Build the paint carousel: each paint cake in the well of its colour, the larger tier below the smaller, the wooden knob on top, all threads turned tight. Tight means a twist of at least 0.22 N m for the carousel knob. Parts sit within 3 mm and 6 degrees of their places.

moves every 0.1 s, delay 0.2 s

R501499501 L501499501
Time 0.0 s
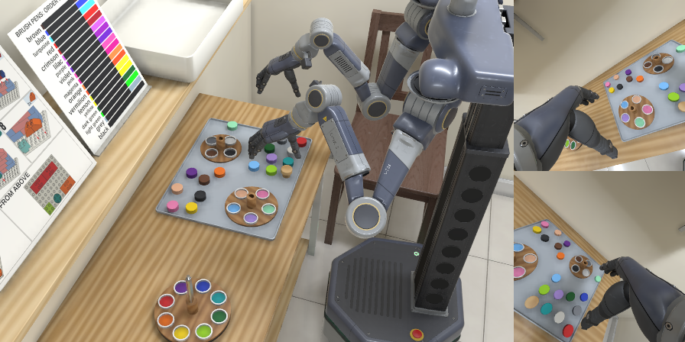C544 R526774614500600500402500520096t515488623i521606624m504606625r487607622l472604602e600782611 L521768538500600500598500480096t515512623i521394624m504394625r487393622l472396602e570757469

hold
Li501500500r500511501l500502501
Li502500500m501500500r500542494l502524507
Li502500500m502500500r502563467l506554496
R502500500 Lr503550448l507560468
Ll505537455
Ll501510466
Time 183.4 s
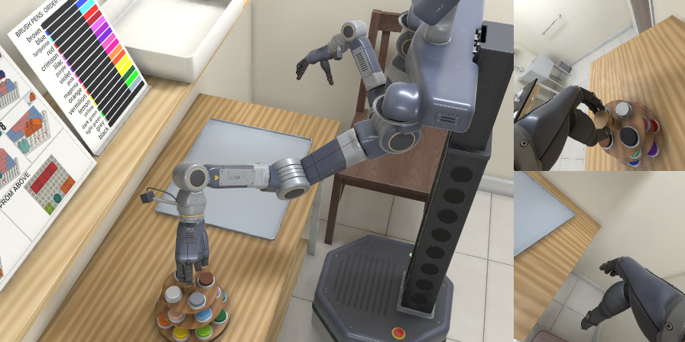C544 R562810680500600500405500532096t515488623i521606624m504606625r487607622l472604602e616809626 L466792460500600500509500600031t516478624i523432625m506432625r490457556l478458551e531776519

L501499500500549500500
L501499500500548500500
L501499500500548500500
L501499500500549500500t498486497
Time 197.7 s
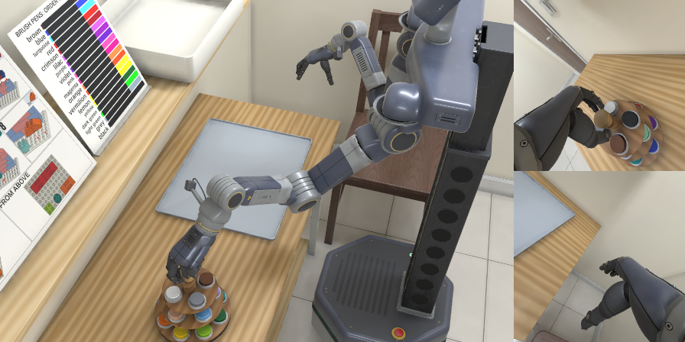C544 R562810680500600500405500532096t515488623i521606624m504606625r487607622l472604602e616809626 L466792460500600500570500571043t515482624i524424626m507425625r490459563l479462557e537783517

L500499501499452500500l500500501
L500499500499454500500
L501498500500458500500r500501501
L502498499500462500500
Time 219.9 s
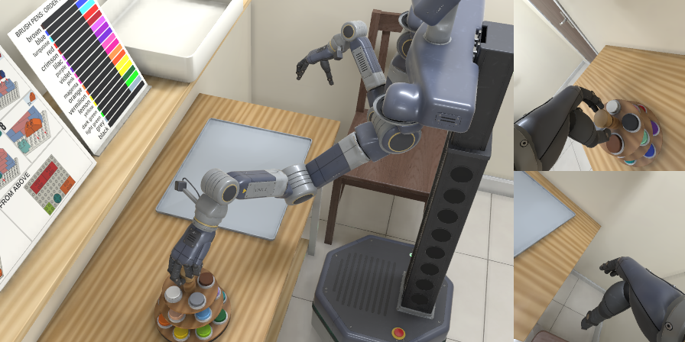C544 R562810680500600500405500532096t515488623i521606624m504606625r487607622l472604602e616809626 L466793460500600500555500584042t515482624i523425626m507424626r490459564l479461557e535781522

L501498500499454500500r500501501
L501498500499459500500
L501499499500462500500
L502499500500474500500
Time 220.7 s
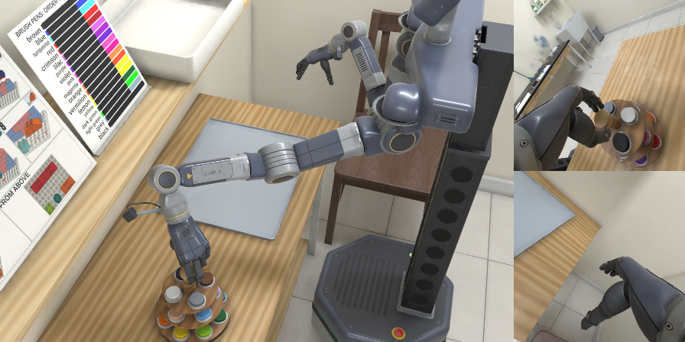C544 R562809680500600500405500532096t515488623i521606624m504606625r487607622l472604602e616809626 L466793460501600500449501586042t515482624i523425626m507424626r490460566l479461559e522756516

L501499500
hold
Lt500495500i500506500m500505500
hold
Lt500495500i500506500m500506500
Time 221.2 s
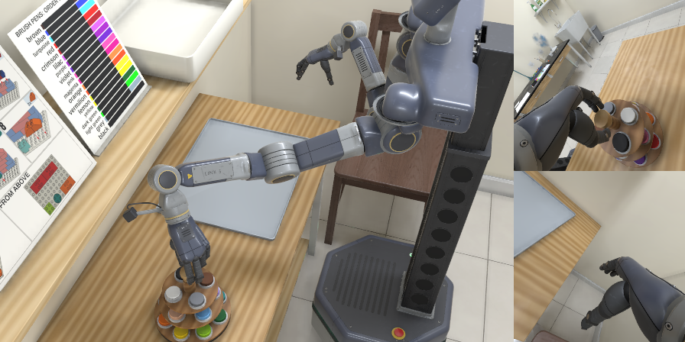C544 R562810680500600500405500532096t515488623i521606624m504606625r487607622l472604602e616809626 L465793460500600500449500586042t515482624i523425626m507424626r490460566l479461559e522757516

Lt500496500i500502500m500505500
Lt500497499i500503499m500502499
Lt501491498i500506498m500503498r500500498l500499498
Lt501487497i499507498m499505498r500500497l501500497
Lr500500497l501500497
L501499501500505500500i499507498m500506498r500500497l501499497
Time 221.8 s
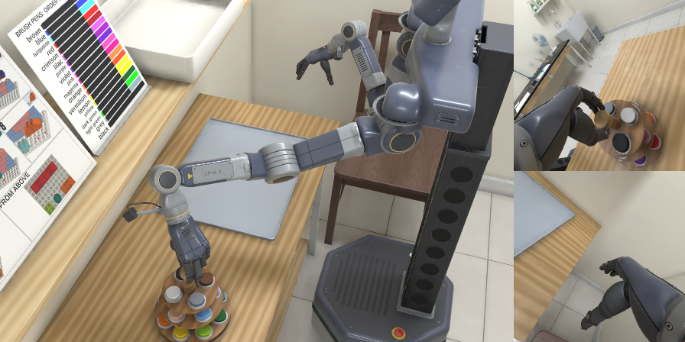C544 R562810680500600500405500532096t515488623i521606624m504606625r487607622l472604602e616809626 L466793460500600500449500586032t515477624i524430625m507430625r490460566l479461559e522757516

L501499501500519500500r500500497l501500498
L501499501500531500500m500506498r500500497l500500498
L501499501500539500500i499507499r500500497l500500498
L501499501500546500500
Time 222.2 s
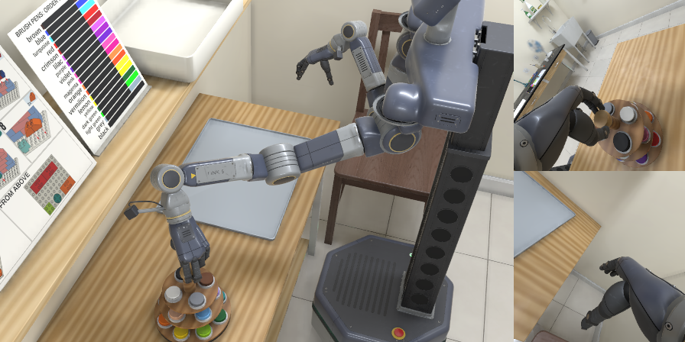C544 R562810680500600500405500532096t515488623i521606624m504606625r487607622l472604602e616809626 L465793460500600500467500594031t515476624i524431625m506430625r490460561l480461555e525765521

L501499501500549500500r500499497l500499498
L502499500500550500500
L502499500500550500500
L501499500499550500500r499499499l500499499e506507491
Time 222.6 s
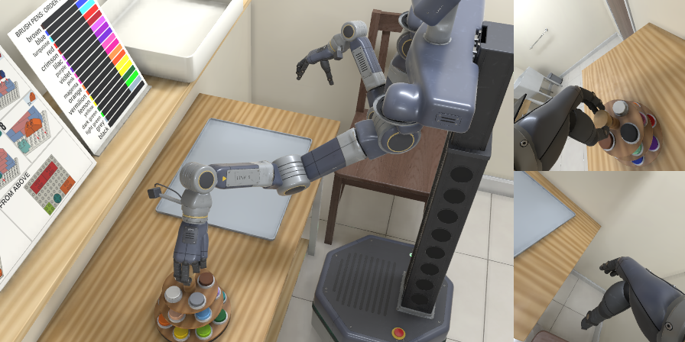C544 R562810680500600500405500532096t515488623i521606624m504606625r487607622l472604602e616809626 L465793460500600500526500597030t515476624i524431625m506430625r490460558l479460553e531777524

L501499500499551500500
L501499500500551500500
L501499500501550500500t500487497r500498499l500499500
L501499500501550500500
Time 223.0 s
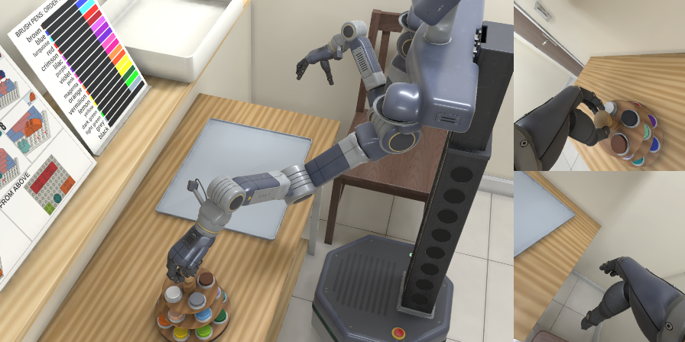C544 R562810680500600500405500532096t515488623i521606624m504606625r487607622l472604602e616809626 L466793460501600499586500552030t515476624i524431625m506431625r490459557l478459551e534781519

L501499501500551500500
L501499500500551500500
L501499500501547500500
L501499500501540501500
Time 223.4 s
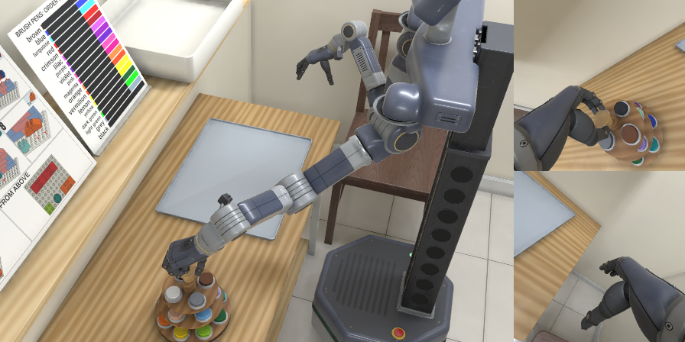C544 R562810680500600500405500532096t515488623i521606624m504606625r487607622l472604602e616809626 L466793460501600499597499478030t516476624i524431625m506431625r490457556l478458551e532774505

L500499500500535501500
L501499501500526500500t498487497
L501499501500512500500
hold
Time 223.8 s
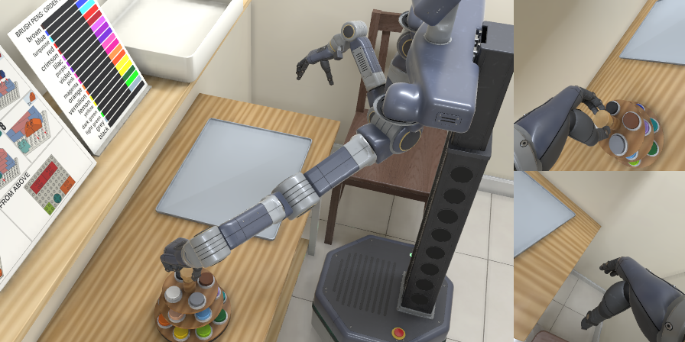C544 R562810680500600500405500532096t515488623i521606624m504606625r487607622l472604602e616809626 L466793460500600500565500424030t517477624i524431625m506431625r490457556l478458551e532759490

hold
L501499501499498500500t498491498i499505499m500503499
L501499501499494499500t499497500i500502500m500501500
L501499501500483499500t500501500i500499500m500499500
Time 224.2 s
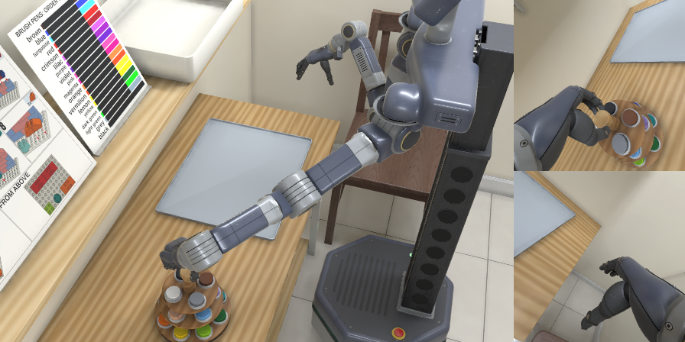C544 R562810680500600500405500532096t515488623i521606624m504606625r487607622l472604602e616809626 L466793460500600500557500418030t516476624i524431625m506431625r490457556l478458551e532755487

L501499500500471500500t501502500i500498500m500498500e498531527
L501500501500463500500t501503500i500497500m500497500
L502500502500457500500t501504500i500496500m500496500
L502499501500453500500
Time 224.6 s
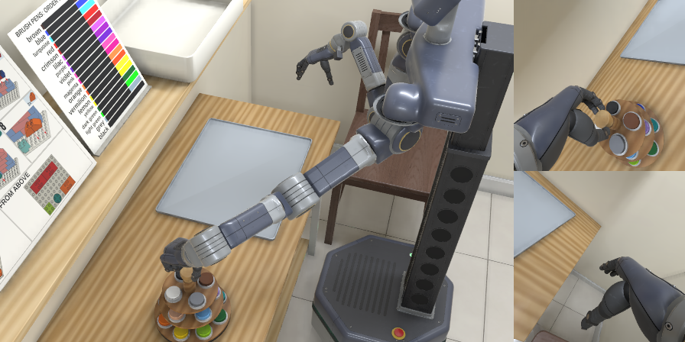C544 R562810680500600500405500532096t515488623i521606624m504606625r487607622l472604602e616809626 L465793460500600500575500434034t515478624i524429626m506430625r490457556l478458551e531763493

L502498501500451500500i500497500m500498500r500502502l500501502
L501498501500450500500t499500500m500499500r500501504e504518536
L501499501500450499500t499500500m500499500r500503504l501502505
L501499501500450499500r500501506l501501503
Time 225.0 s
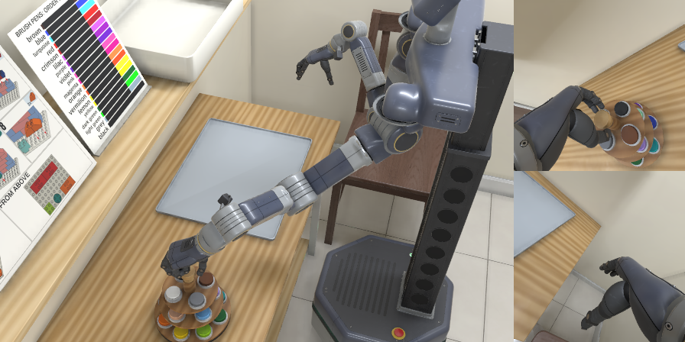C544 R562809680500600500405500532096t515488623i521606624m504606625r487607622l472604602e616809626 L466793460500600500600500508042t516482624i524425626m506426625r490458557l478459552e534779513

L500499501499451500500r500500504
L500499500499451500500r500500504l501501503
L501499500500450499500
L501499500500450499500r500500502
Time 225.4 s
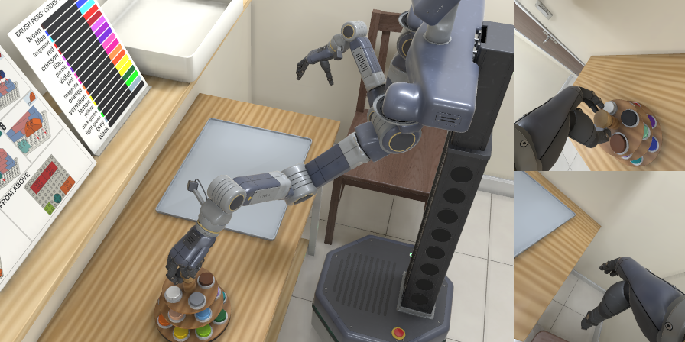C544 R562810680500600500405500532096t515488623i521606624m504606625r487607622l472604602e616809625 L466793460500600500573500568042t515482624i524424626m506425625r490459563l479460556e535781522

L500499500499450500500l500500502
L500498500499452500500r500500501
L501498500500457500500
L501499500500462500500
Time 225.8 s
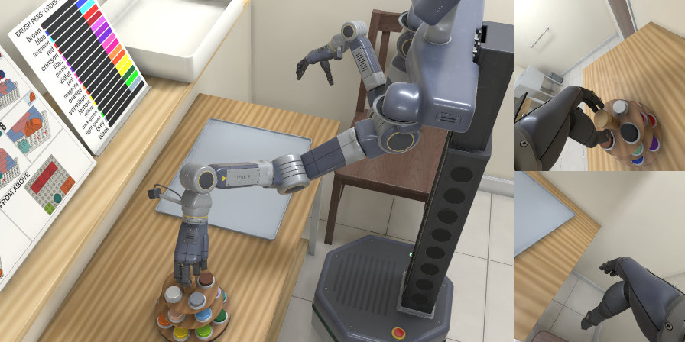C544 R562810680500600500405500532096t515488623i521606624m504606625r487607622l472604602e616809625 L466793460500600500506500600042t515482624i524424626m506425625r490460566l479461559e529773524

L502499500500471500500
L502498500500486500500
hold
hold
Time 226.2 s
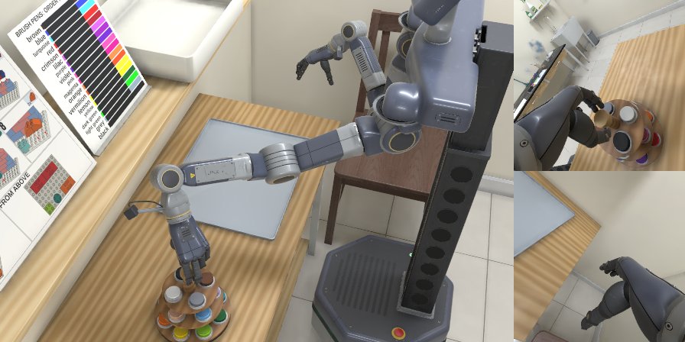C544 R562810680500600500405500532096t515488623i521606624m504606625r487607622l472604602e616809625 L465793460500600500451501587042t515482624i524424626m506425625r490460566l479461560e523757517

hold
Lt500492500i500509500m500507500
Lt500488500i500512500m500512500
Lt500497500i499502500m500501500
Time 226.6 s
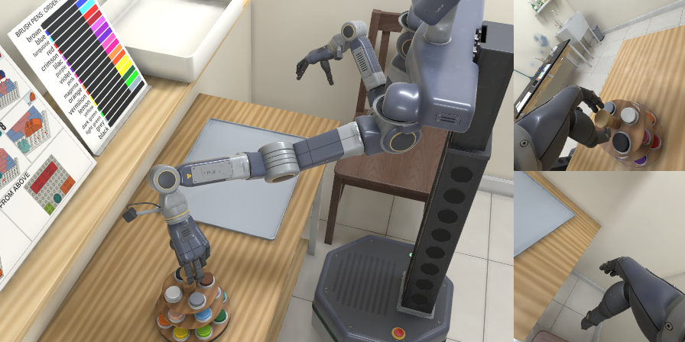C544 R562810680500600500405500532096t515488623i521606624m504606625r487607622l472604602e616809625 L466793460501600500449500586039t515480624i524426626m506426625r490460566l479461560e522756516

Lt501489497i499505498m500504498r500500498l500500499
L501500501t502477493i498510497m500509496r500500497l500500497
Lt503470489i498515495m500514494r500500497l501500497
L501499500500507501500t503472490m500513495r500500497
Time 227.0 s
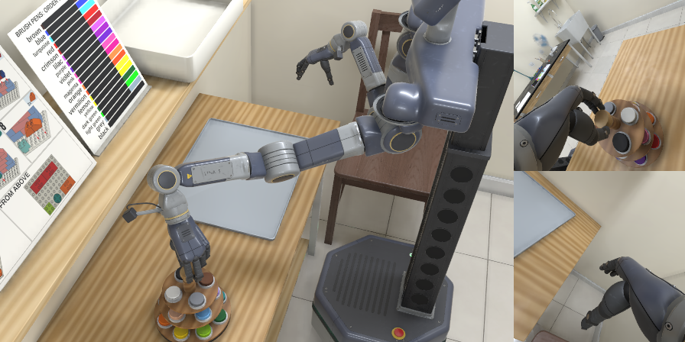C544 R562810680500600500405500532096t515488623i521606624m504606625r487607622l472604602e616809625 L465793460501600500449500586031t515476624i524430626m506430625r490460565l479461559e522756516

L501499500500521501500t503471490i498517495m500515495r500500497l501499498
L502499500500532500500r500500497l501500498
L502499500500539500500r500500497l500500498
L501499500500543500500r500500497l500500498
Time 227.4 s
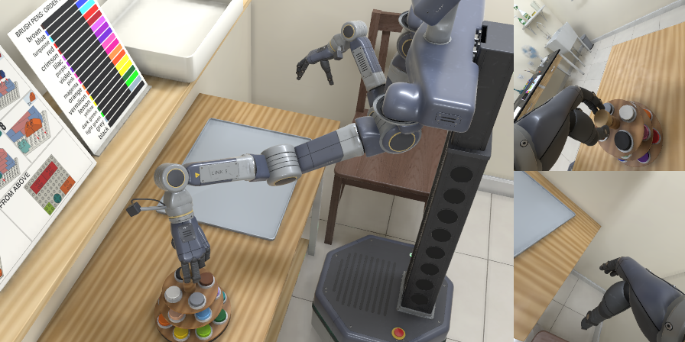C544 R562810680500600500405500532096t515488623i521606624m504606625r487607622l472604602e616809626 L466793460500600500468500595029t515475624i524431625m506430625r490460561l479460556e524762519

L501499500500545500500e515526510
L501499500499545500500r500499498l500499498
L501499500499545500500
L501499500500545500500
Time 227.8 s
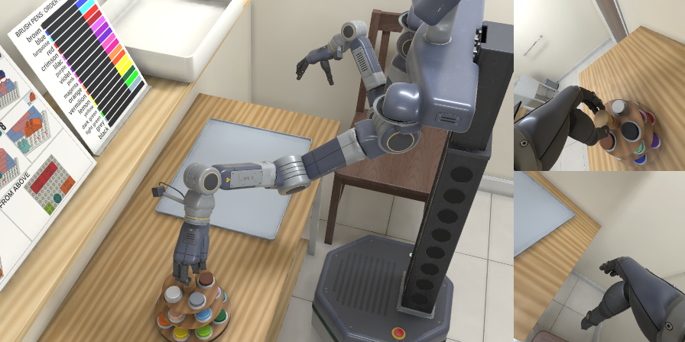C544 R562810680500600500405500532096t515488623i521606624m504606625r487607622l472604602e616809626 L466793460500600500533500595029t515475624i524431625m506431625r490460558l479460553e531776525

L501499500500545500500t503470489r499499499l500499499
L501499500500545500500
L501499501500545500500
L501499501500544500500r500499499l500499499
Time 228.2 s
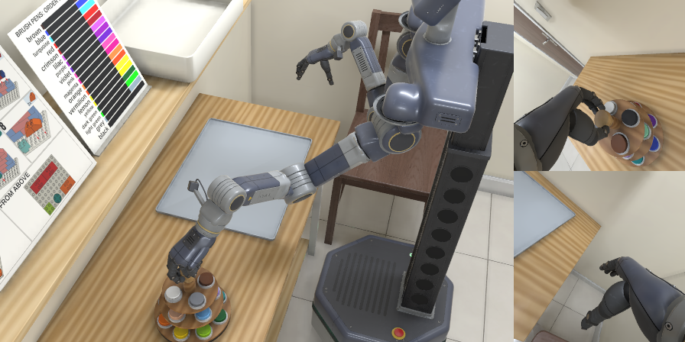C544 R562810680500600500405500532096t515488623i521606624m504606625r487607622l472604602e616809626 L466793460501600500585500553029t515475624i525431625m506431625r490459557l478459552e534781521

L501499501500537501500
L501499501500528501500
L501499501500524500500
L501499501500523500500
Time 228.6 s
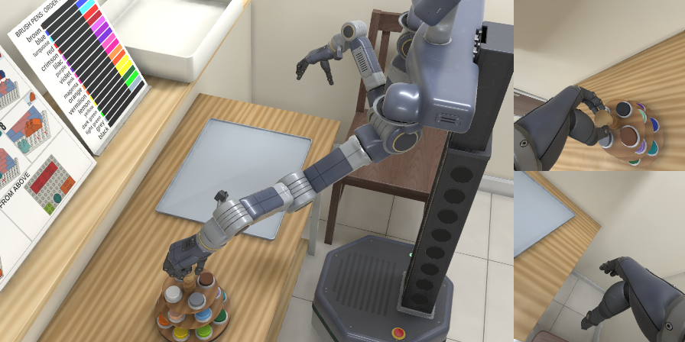C544 R562809680500600500405500532096t515488623i521606624m504606625r487607622l472604602e616809626 L466793460500600499600500496029t516475624i525431625m506431625r490458556l478458551e533777510

L501499501501523500500
L501499501501523500500
L501499502500523500500
L501499502500523500500
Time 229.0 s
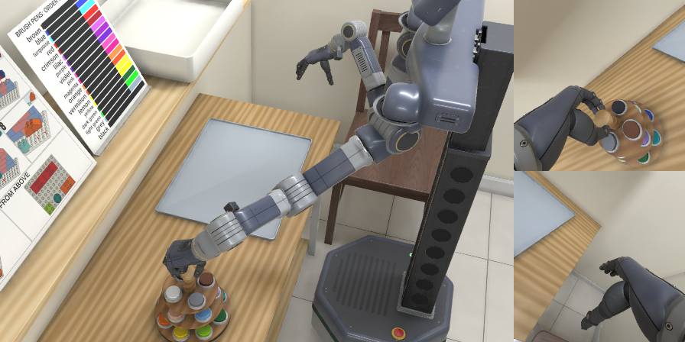C544 R562810680500600500405500532096t515488623i521606624m504606625r487607622l472604602e616809626 L466793460500600500592500461029t517475624i524431625m506431625r490458556l478458551e532772502

L502499502500523500500
L502499502500523500500t498470489m500513495r500499500
L502499502500523500500
L502499501500523500500
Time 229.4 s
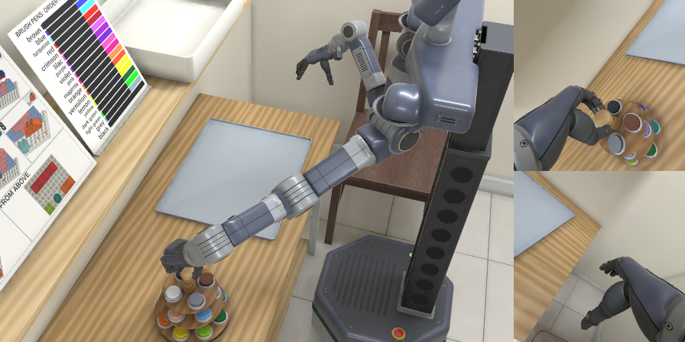C544 R562810680500600500405500532096t515488623i521606624m504606625r487607622l472604602e616809626 L465793460500600499573499432029t519475624i524431625m506432625r490458556l478458551e531764494

L502499501500515500500
hold
L502499502500501500500t495470489m500512496
hold
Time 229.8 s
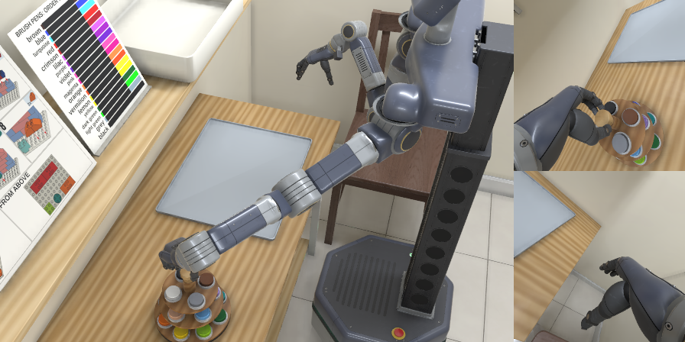C544 R562810680500600500405500532096t515488623i521606624m504606625r487607622l472604602e616809626 L465793460500600500553500416028t520475624i524431625m506432625r490457556l478458551e532752486

Lt497476493i499513497m500509497
Lt498490498i499505499m500504499
Lt500501500i500499500m500499500
L502499501t500502500i500498500m500498500
Lt500502500i500496500m501497500
Lt500503500i500496500m500496500
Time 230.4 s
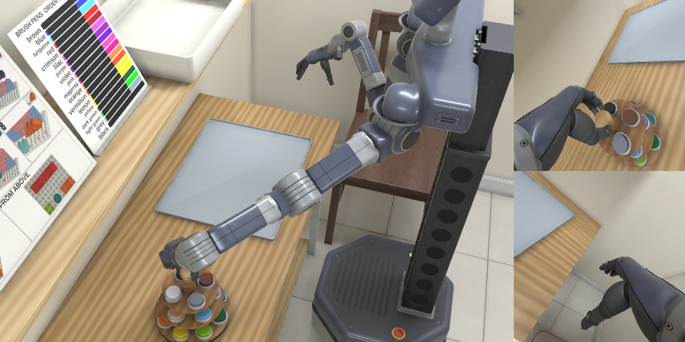C544 R562810680500600500405500532096t515488623i521606624m504606625r487607622l472604602e616809626 L466793460500600500553500415032t520477625i524430625m505431625r490457556l478458551e532752486

Lt498505500i500496500m501494500r500500503l500501501
Lt497504500m500496500r500501504l501502505
Lt496502500r500504505l500502504
Lr500502505l501502505
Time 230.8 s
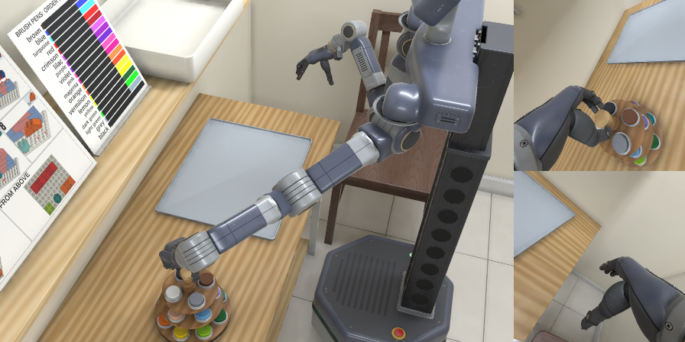C544 R562810680500600500405500532096t515488623i521606624m504606625r487607622l472604602e616809626 L466793460500600500553500415041t519481625i524425625m506425625r490457558l478459551e532752485

Lr500500504l500501504
Lr500499503l501500504
Lr500500502l500500502
hold
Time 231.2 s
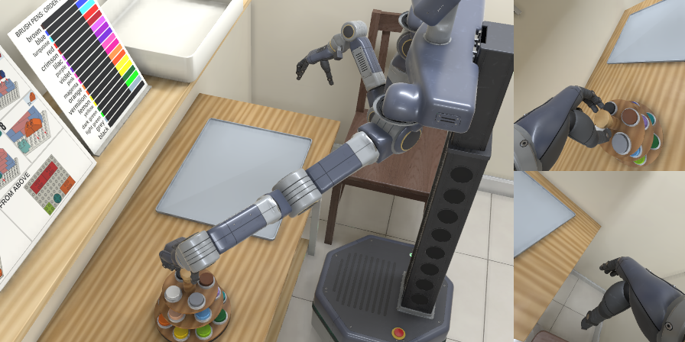C544 R562810680500600500405500532096t515488623i521606624m504606625r487607622l472604602e616809626 L466793460500600500553500415043t516482625i524425625m506425625r490459564l479461559e532752485

Lr500501501l500500501
hold
L502499501500499500500r500500501
L502499501500496500500
L501499501500485500500
L501499501500474500500e497532526
L502499501500469500500
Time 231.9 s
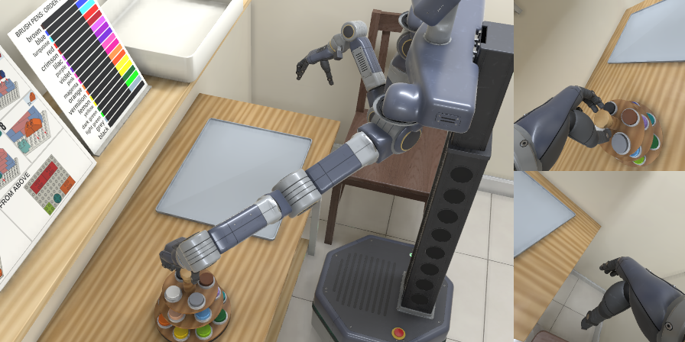C544 R562810680500600500405500532096t515488623i521606624m504606625r487607622l472604602e616809626 L466793460500600500555500417043t516482625i524425625m506425625r490460566l478461560e532754486

L502499501500470500500
L502499501500481501500
L502499500500493500500
L501499500
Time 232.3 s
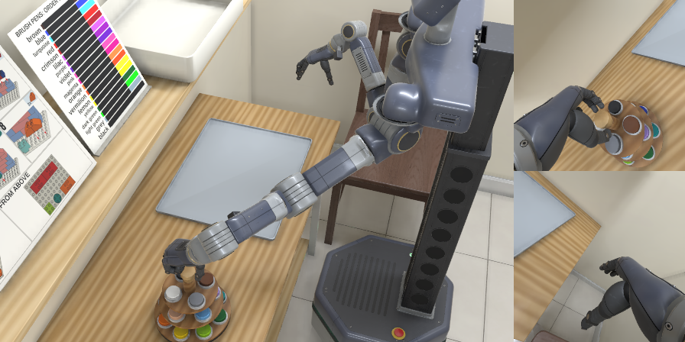C544 R562810680500600500405500532096t515488623i521606624m504606625r487607622l472604602e616809626 L466793460500600500587500450043t516482625i524425625m506425625r490460566l478461560e531769499

L501499500499500500500
hold
hold
Lt499496500i499503500m500503500
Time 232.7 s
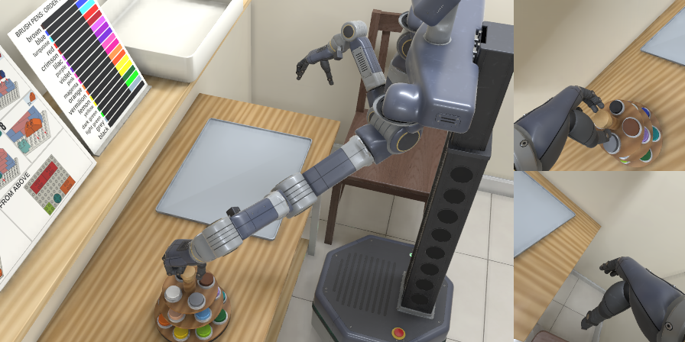C544 R562809680500600500405500532096t515488623i521606624m504606625r487607622l472604602e616809626 L466793460500600500588500453043t516482625i524425625m506425625r490460566l478461560e531769499

Lt499488500i499512500m500511500
Lt500488500m500511500
Lt501494498i500502499m500502499r500500499l501500499
Lt502484495i499506498m500505497r500500497l501500497
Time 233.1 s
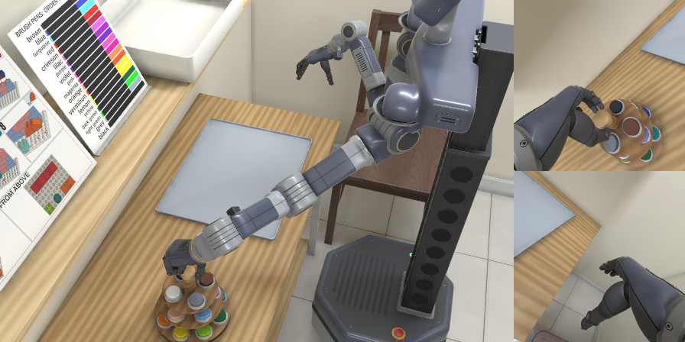C544 R562810680500600500405500532096t515488623i521606624m504606625r487607622l472604602e616809626 L466793460500600499588500453034t515478625i524429626m506428625r490460566l478461560e532769499

Lt503473490i498511496m500511495
L501498501500501500500t503471490i498514496m500513495r500500497l501500497
L501498501500510500500t503471490i498516496m500515495r500500497l500500498
L501498501500519500500r500500497l500500498
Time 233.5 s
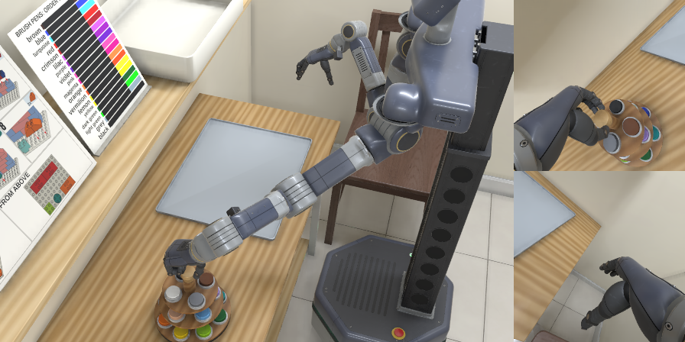C544 R562810680500600500405500532096t515488623i521606624m504606625r487607622l472604602e616809626 L466793460500600500588499453029t515474624i524430625m506430625r490460563l479461557e532769499

L501498501500524500500r500500497l500500498
L502498502500524500500t499471489i499516495r500500497l501499498
L503498502501516500500
Lt494471489m500512495r500499498l500499498
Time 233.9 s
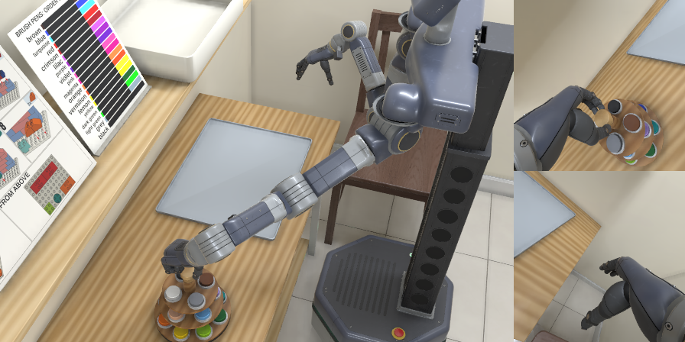C544 R562810680500600500405500532096t515488623i521606624m504606625r487607622l472604602e616809626 L465793460500600499575499434029t520474624i523430625m506432625r490460560l479461555e531763493

L503498502500502500500t492472490
hold
Lt497478493i498513497m501510497l500499499
Lt497491498i499505499m501504499l500499500
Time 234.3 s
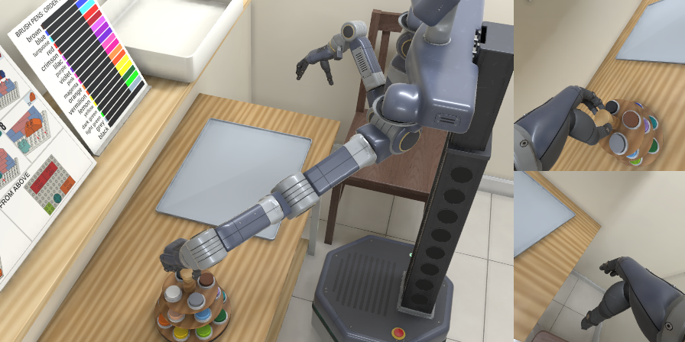C544 R562810680500600500405500532096t515488623i521606624m504606625r487607622l472604602e616809626 L466793460500600500565500424028t521474624i524431625m505432624r491459557l479459552e531759490

Lt500501500i500499500m500499500l500500501
Lt500502500i500498500m500498500l500501501
Lt500503500i500497500m500497500
L501499501t500503500i500496500m500497500
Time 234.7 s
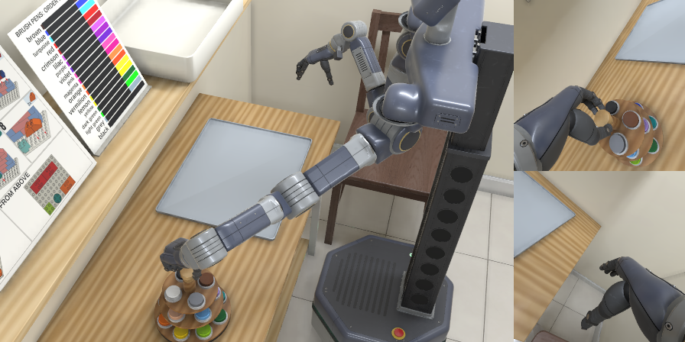C544 R562810680500600500405500532096t515488623i521606624m504606625r487607622l472604602e616809626 L466793460500600500565500424032t522476624i524429625m505429625r491459557l478459553e531759490

Lt497505500m501495500r500501504l500500502
Lt495504500m501497500
Lt495503500l501502503
Lr499499504l501502503
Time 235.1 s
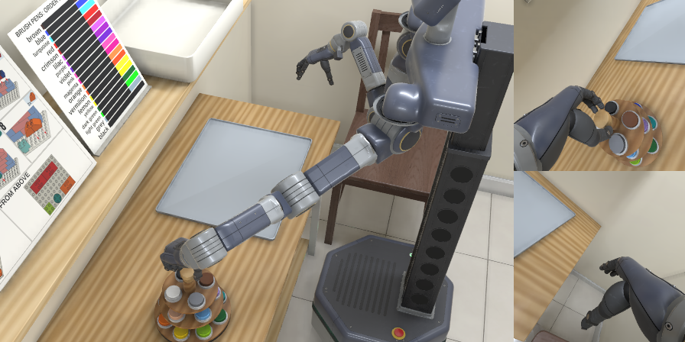C544 R562810680500600500405500532096t515488623i521606624m504606625r487607622l472604602e616809626 L466793460501600500565500424040t520480624i524425625m505425625r491460560l478460554e531758490

Lt498501500l501501503
Lr500499503
Lr500500502l500500502
hold
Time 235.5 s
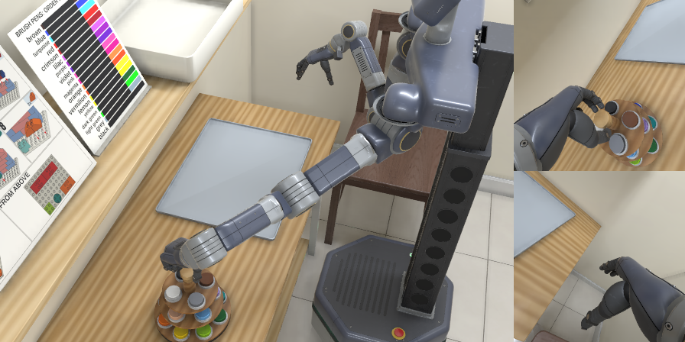C544 R562810680500600500405500532096t515488623i521606624m504606625r487607622l472604602e616809626 L466793460501600500564500424042t516482624i524425625m506425625r490459564l479461558e531758490

hold
L501492501500499500500t499508500i499492500m500492500
L502484501500497500500t499509500i499491500m500491500r500500501
L509474504500493501500i500493500
L515469508500491501500t500503500
L515478509500493500500
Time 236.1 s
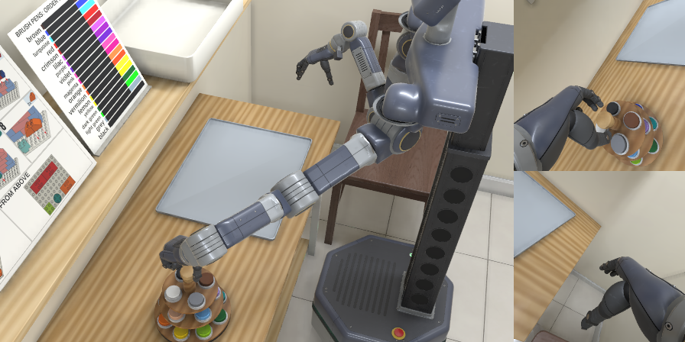C544 R562810680500600500405500532096t515488623i521606624m504606625r487607622l472604602e616809626 L466790460501600500566500425054t515488624i523419625m506418625r490459566l479461559e531758490

L512490507500496499500
L510496505500498499500
L509497504500498500500
L509496504500498500500
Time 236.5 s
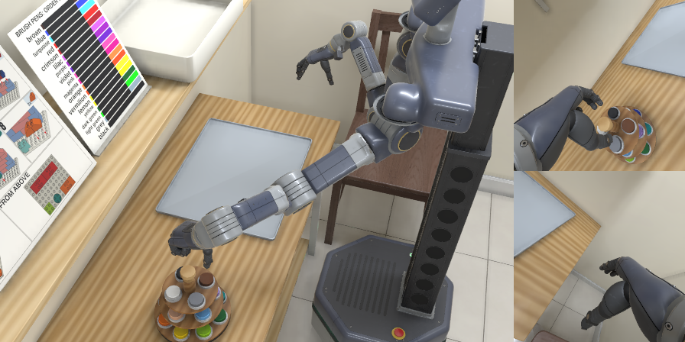C544 R562810680500600500405500532096t515488623i521606624m504606625r487607622l472604602e616809626 L471781463500600500574500432060t515491624i524416625m506416625r490460566l479461559e530762495

L510495505500498500500
L510495504500497500500e503507500
L509492500499496501500e517516483
L510495503e531523467
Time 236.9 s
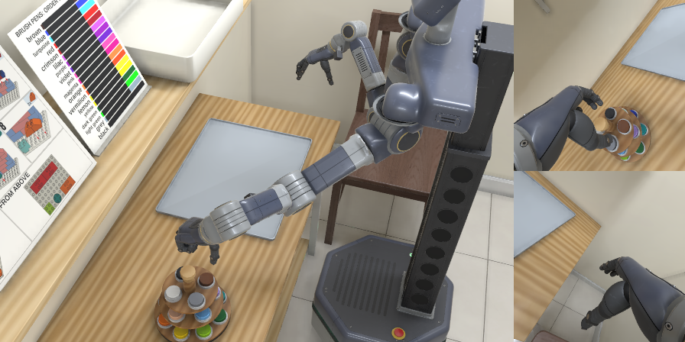C544 R562810680500600500405500532096t515488623i521606624m504606625r487607622l472604602e616809626 L475779464500600500576500435060t515491624i524416625m506416625r490460566l479461559e530765498

L521499512501496499500e535528473
L532498519502493499500e537529480
L531496519501493500500e534523484
L523497514501495500500e524514489
